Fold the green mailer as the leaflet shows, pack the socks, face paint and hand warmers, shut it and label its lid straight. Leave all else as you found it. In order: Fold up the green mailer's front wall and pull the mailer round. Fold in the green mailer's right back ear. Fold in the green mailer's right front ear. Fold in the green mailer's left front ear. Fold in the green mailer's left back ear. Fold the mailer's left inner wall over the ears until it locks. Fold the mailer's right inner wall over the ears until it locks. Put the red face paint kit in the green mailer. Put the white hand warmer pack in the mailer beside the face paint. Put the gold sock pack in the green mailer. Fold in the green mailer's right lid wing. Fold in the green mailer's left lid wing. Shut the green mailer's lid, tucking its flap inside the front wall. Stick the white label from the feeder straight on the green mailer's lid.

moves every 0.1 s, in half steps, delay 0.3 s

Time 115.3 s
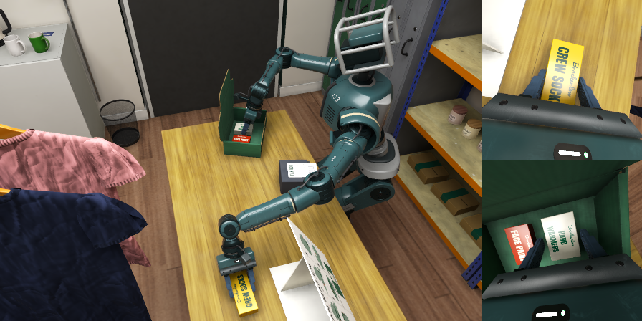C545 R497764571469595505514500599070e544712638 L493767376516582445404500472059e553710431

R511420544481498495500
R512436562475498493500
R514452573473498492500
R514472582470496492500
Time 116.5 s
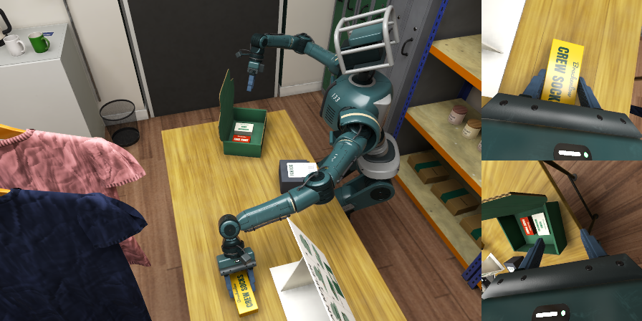C545 R504736608481590460512542590070e572713672 L493767376516582445404500472059e553710431

R501498506
hold
hold
hold
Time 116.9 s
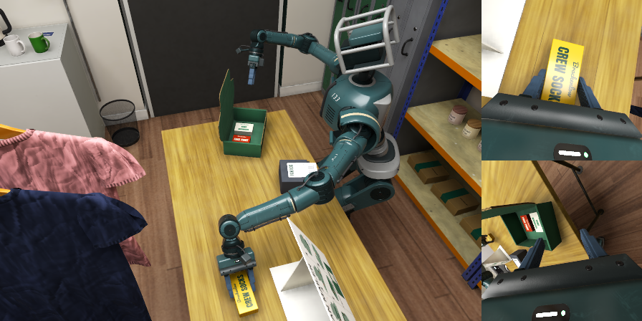C545 R505736618484586452513550585070e578715676 L493767376516582445404500472059e553710431

hold
hold
R499500498
hold
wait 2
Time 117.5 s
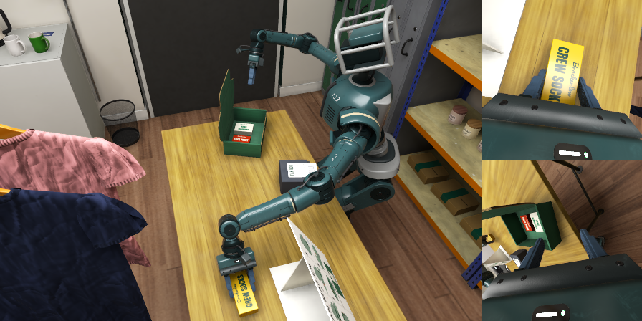C545 R505736618484586452513550585070e577715676 L493767376516582445404500472059e553710431

L500490500
L498480504500502500500
L495468519498506501500
L489464538497512499500
L482468565498520497500
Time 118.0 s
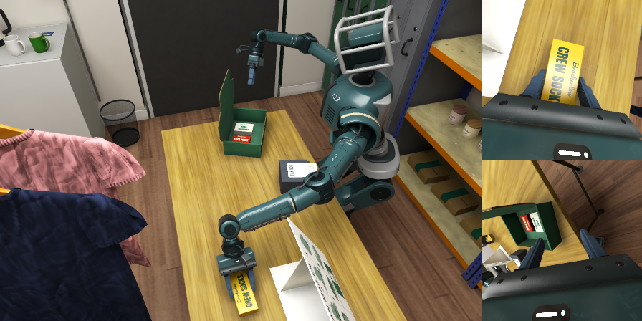C545 R505736617484586452513550585070e577715676 L493767376516582445404501472059e553710431

L477474585498526497500
L477478598497530495500
L481480600497530495500
L482480602499532494500
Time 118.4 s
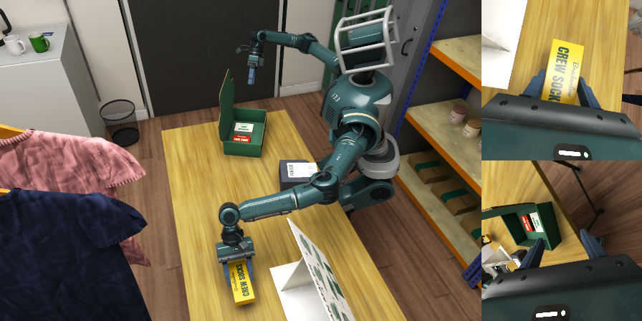C545 R505736617484586452513550585070e577715676 L490760384512581443402501481059e557707429

L485478603500532496500e501484502
L489478603500534496500
L493478605499534494500
L496478606501534493500
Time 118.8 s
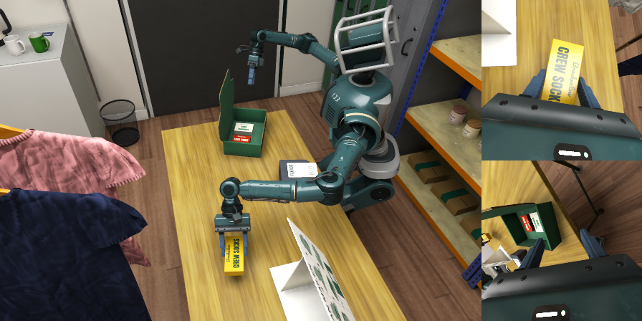C545 R505736617484586452513550585070e577715676 L486755405501579439400504504059e560706427

L498478607502534495500
L502478605502534495500
L505478605502534495500
L507478606502536495500
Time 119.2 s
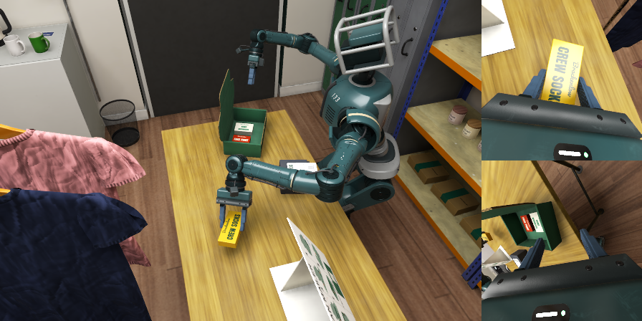C545 R505736617484586452513550585070e577715676 L485751427489579440404508528059e559703428

L512478606502536496500e482476517
L514478605504534495500
L516478606504534495500
L518482605504536495500
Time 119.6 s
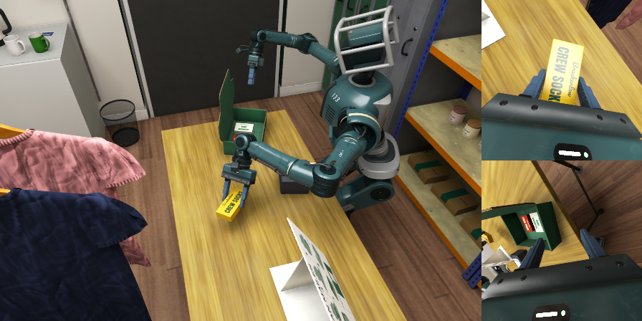C545 R505736617484586452513550585070e577715676 L486746449476580445415511552059e556701431

L519484606502536496500
L520484608503536498500e472470532
L520486608505536497500e472470536
L520488608506536499500e471476537
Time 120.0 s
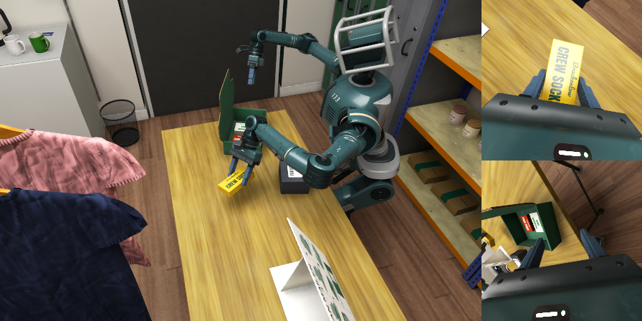C545 R505736617484586452513550585070e577715676 L490741472465582454432512572059e551696435

L518490609506536499500e469476543
L518494609506536499500e468476546
L517498610505538502500e468480548
L515504611505538502500e466484554
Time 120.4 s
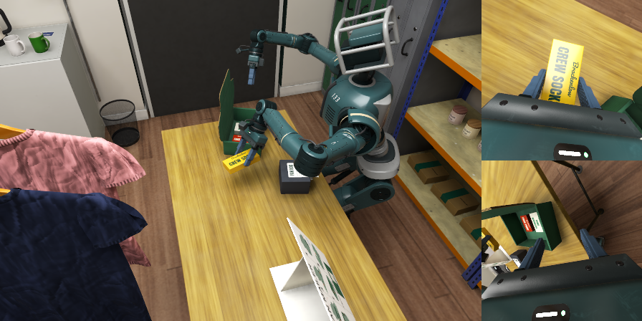C545 R505736617484586452513550586070e577715676 L494738494456583467454511588059e545690443

L510508611508536502500e466488558
L503510611508534502500
L498516609507534505500
L493520605507534505500
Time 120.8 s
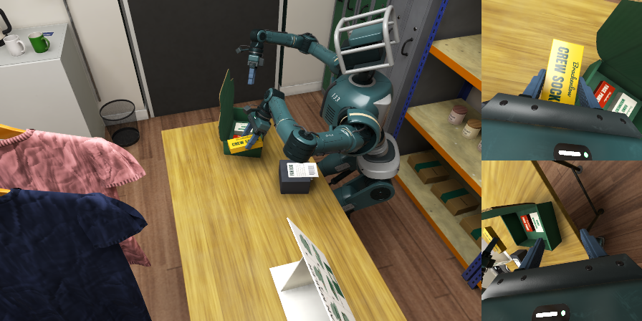C545 R505736617484586452513550586070e577715676 L498738518449584483480508598059e538685454

L490522595506530506500
L489518570505522504500
L492512546504514502500
L496506521
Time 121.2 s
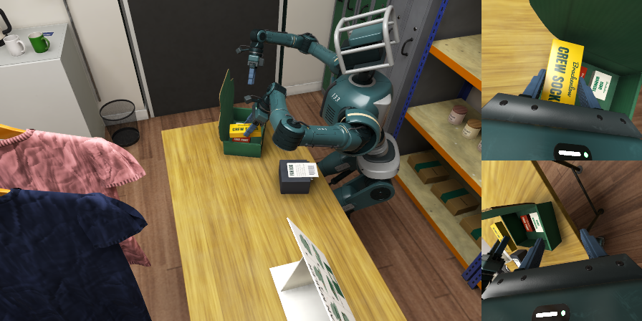C545 R505736617484586452513550586070e577715676 L498741541445583501505502600059e530685467

L498502505501502502500
hold
hold
hold
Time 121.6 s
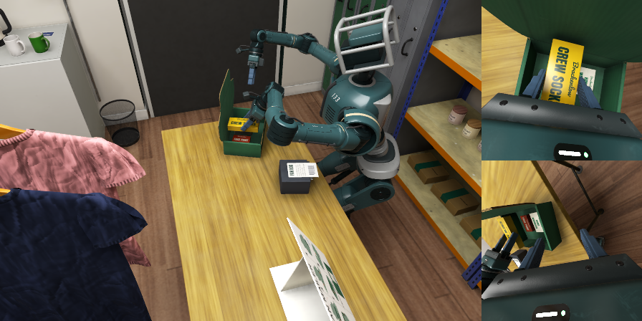C545 R505736617484586452513550586070e577715676 L497744552444582509516500599059e527687473

L500514500
L500532500
L501552502
L501564502
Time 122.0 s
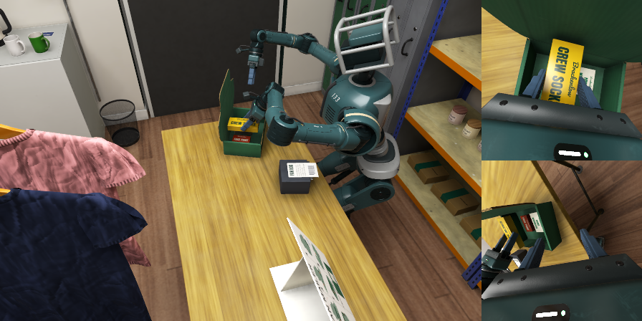C545 R505736617484586452513550585070e577715676 L496744552443582509516500599059e527687473

L503560501e490524510
L502548499e493516508
L500530500
L500518500
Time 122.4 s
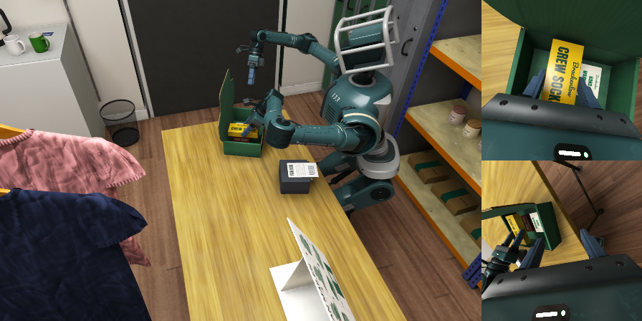C545 R505736617484586452513550585070e577715676 L496754552443582509516500599059e525692475

L500508500
R500502500
hold
hold
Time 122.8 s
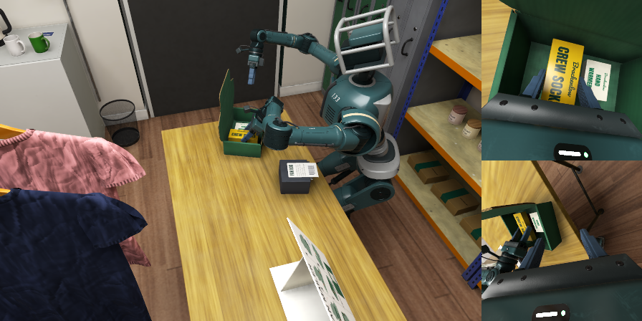C545 R505736617484586452513550585070e577715676 L497761552443581509516500599059e523695476

L500508500501500497513
hold
hold
hold
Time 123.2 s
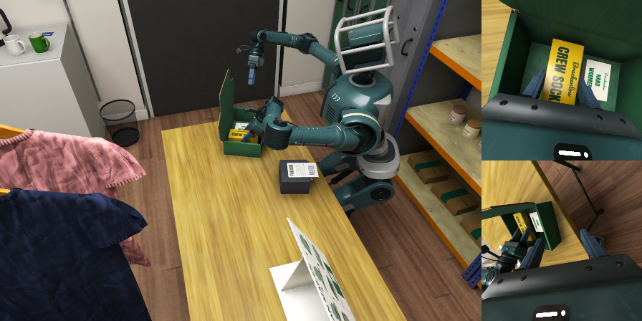C545 R505736617484586452513550585070e577715676 L497761552443581509516500599059e523695476

hold
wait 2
L502496499
L502488499
L506470499
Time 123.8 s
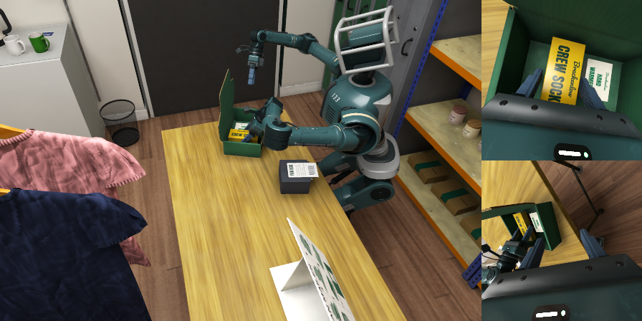C545 R505736617484586452513550585070e577715676 L497762552444582509516500599072e523695476

L511452496
L515434487498500501500
L516426472
L515438450498502501500
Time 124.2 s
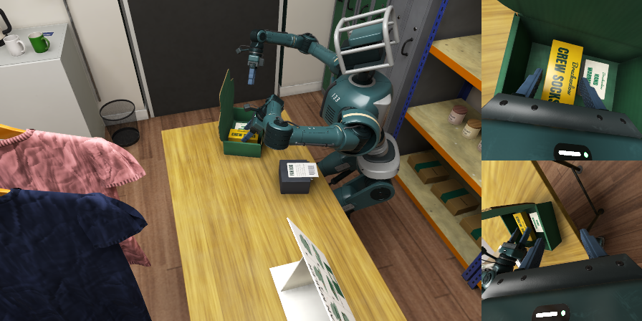C545 R505736617484586452513550585070e577715676 L497758552444582509516500599072e524694475

L513460433
L506486425500500496500
L502508427501498493500
L501518444
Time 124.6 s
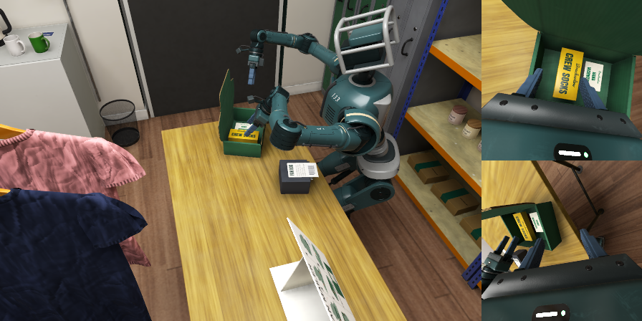C545 R505736617484586452513550585070e577715676 L501744544443582509517501599072e529687468

L501518465501498497500
L500510484
hold
hold
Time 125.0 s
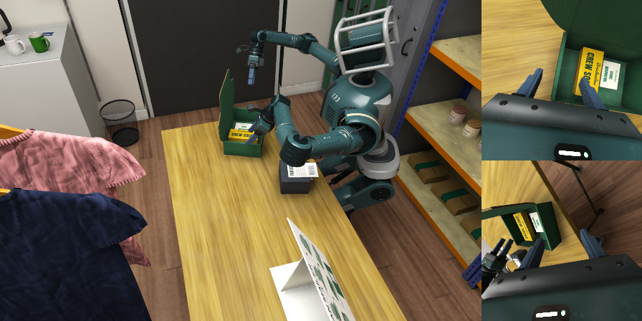C545 R505736617484586452513550585070e577715676 L502746531445583509517500599072e536690453

hold
hold
L497506499499500498463
L493514499
L487526501e494504506
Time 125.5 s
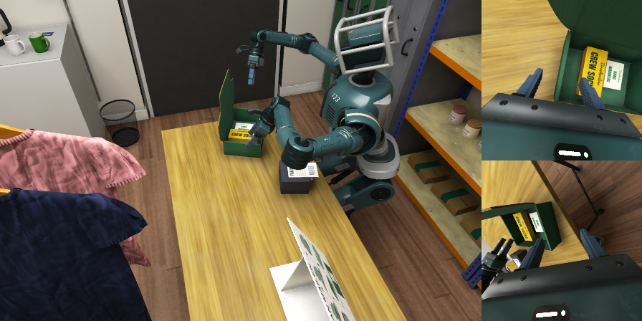C545 R505736617484586452513550585070e577715676 L502746530446584509516500599072e537692451

L480534502
L477538504501502502500
L477538504
L481528504
